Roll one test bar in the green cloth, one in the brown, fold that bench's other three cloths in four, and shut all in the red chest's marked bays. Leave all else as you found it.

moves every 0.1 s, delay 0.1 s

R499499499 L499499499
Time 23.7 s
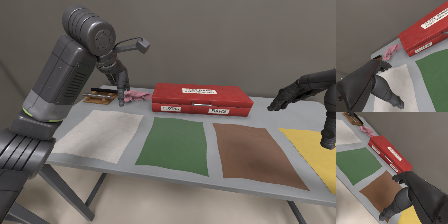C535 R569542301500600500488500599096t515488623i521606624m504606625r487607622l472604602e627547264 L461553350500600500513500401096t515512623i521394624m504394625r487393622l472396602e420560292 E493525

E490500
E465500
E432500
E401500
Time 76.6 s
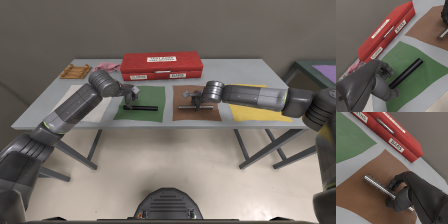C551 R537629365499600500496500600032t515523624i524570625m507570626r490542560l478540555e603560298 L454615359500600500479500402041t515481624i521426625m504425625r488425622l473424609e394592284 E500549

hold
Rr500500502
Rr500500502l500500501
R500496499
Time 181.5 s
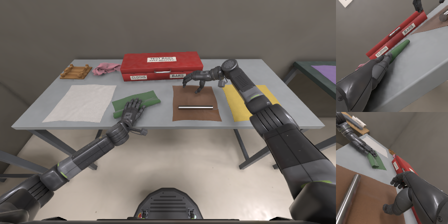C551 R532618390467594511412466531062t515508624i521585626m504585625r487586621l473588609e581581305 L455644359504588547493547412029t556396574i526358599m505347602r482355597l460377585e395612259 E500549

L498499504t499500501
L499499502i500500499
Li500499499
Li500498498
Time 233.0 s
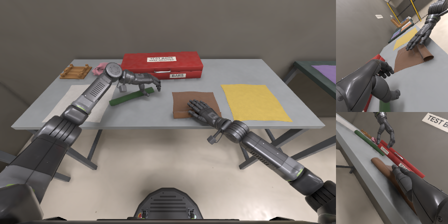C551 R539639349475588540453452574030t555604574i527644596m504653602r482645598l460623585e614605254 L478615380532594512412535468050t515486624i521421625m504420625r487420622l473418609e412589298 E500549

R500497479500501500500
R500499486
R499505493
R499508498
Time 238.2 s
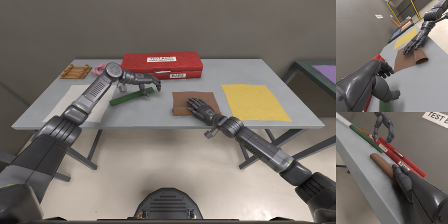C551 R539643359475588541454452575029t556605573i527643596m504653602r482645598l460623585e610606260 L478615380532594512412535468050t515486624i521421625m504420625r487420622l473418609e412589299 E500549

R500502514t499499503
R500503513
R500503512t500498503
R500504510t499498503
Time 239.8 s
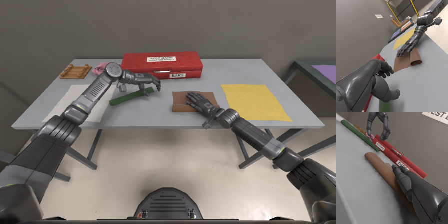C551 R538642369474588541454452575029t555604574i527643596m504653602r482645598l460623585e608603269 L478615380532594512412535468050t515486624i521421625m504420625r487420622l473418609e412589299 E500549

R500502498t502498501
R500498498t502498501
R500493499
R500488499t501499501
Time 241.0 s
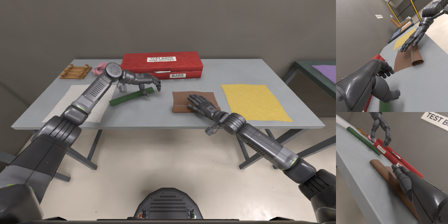C551 R539637357476588541455452575030t557604574i527643596m504653602r482645598l460623585e612604261 L478615380533594512412535468050t515486624i521421625m504420625r487420622l473418609e412589298 E500549

R500499472t497501500
R500499481t496501500
R499500491t499501500
hold
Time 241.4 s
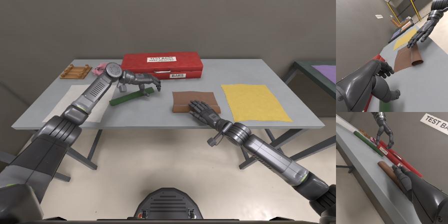C551 R539637347476588541455452576029t554605574i527643596m504653602r482645598l460623585e615605251 L478615380532594512412535468050t515486624i521421625m504420625r487420622l473418609e412589299 E500549

hold
hold
hold
hold
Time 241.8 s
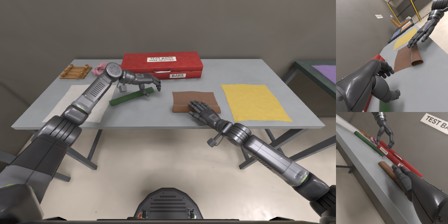C551 R539637346476588541455453576029t555604574i527643596m504653602r482645598l460623585e615605251 L479615380532594512412535468050t515486624i521421625m504420625r487420622l473418609e412589299 E500549

hold
hold
hold
hold
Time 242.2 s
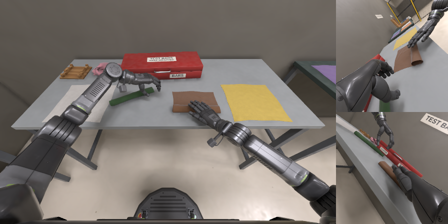C551 R539637346476588541455453576029t555604574i527643596m504653602r482645598l460623585e615605251 L478615380532594512412535468050t515486624i521421625m504420625r487420622l473418609e412589299 E500549

hold
hold
hold
hold
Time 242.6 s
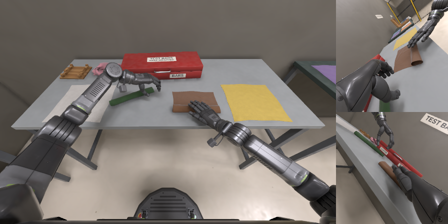C551 R539637346476588541455453576029t555604574i527643596m504653602r482645598l460623585e615605251 L478615380532594512412535468050t515486624i521421625m504420625r487420622l473418609e412589299 E500549

R500502498
R500505497
R499508497
R499510498
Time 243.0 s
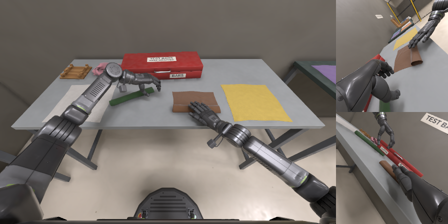C551 R539639346476588541455453576029t555604574i527643596m504653602r482645598l460623585e615605250 L479615380532594512412535468050t515486624i521421625m504420625r487420622l473418609e412589299 E500549

R499510498
R500508498
R500504499
R500502501
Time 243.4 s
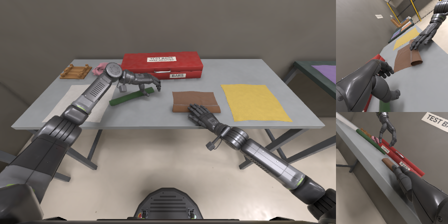C551 R539643346476588541455452575030t555604574i527643596m504654601r482646597l460623585e613607249 L478615380532594512412535468050t515486624i521421625m504420625r487420622l473418609e412589299 E500549

R500501504r500499501
R500501507
R500501509m501498502
R499501510r500499501l500500499
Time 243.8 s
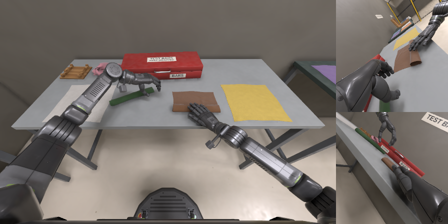C551 R539643348476588542455452575030t555604574i527643596m504654601r482645597l460624584e613607250 L478615380532594512412535468050t515486624i521421625m504420625r487420622l473418609e412589299 E500549

R499501511m501498502l501499501
R500501513i500499501l501498501
R500501513i500499502m500499502
R499501513i500499502m500500501l500499501
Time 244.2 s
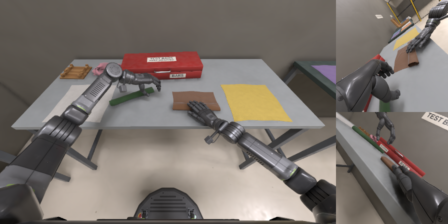C551 R539643354475588541455452575030t555604574i527646593m505652602r482645598l461622585e612607255 L478615380532594512412535468050t515486624i521421625m504420625r487420622l473418609e412589299 E500549

R499500513i500496505m500501500
R500500513l500501500
R500500512i500495506
R500500511m500501498
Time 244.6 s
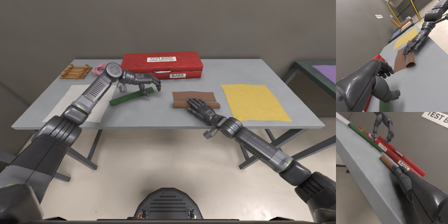C551 R539644360475588541455452575031t555604574i527645594m505654602r482645598l460623585e610606260 L478615380532594512412535468050t515486624i521421625m504420625r487420622l473418609e412589299 E500549

R499500509i500496506
R499500507i500496505m500500499
R500500505m500499501
R500501503i500498503
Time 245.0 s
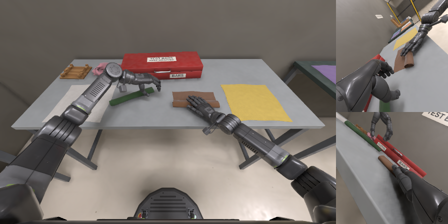C551 R539644364475588541455452575030t555604574i527644597m505654601r482645598l461623585e609605264 L478615380532594512412535468050t515486624i521421625m504420625r487420622l473418609e412589299 E500549

Ri500497504
Ri500498503
Ri500494506
Ri500493507
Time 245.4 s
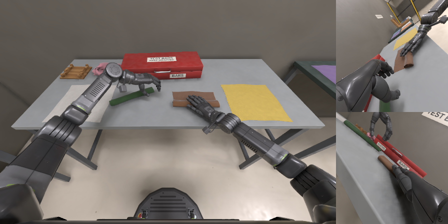C551 R539643364475588541455452575030t555604574i526644596m505653602r482645598l461623585e609605265 L478615380532594512412535468050t515486624i521421625m504420625r487420622l473418609e412589299 E500549

Ri501496504
Ri501497502
Ri501498501
Ri501498501
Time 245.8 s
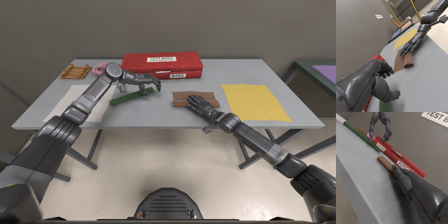C551 R539643365475587542456451575029t555604574i527642599m505653602r482645598l461623585e609605265 L478615380532594512412535468050t515486624i521421625m504420625r487420622l473418609e412589299 E500549

Ri501498500
hold
Ri501498500
Ri500499500
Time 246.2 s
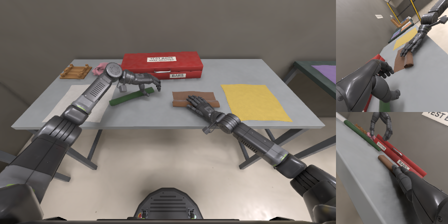C551 R539644364475588541455452575029t555604574i527642598m505653602r482645598l461623585e609605264 L479615380532594512412535468050t515486624i521421625m504420625r487420622l473418609e412589299 E500549

hold
hold
Ri500500501
hold
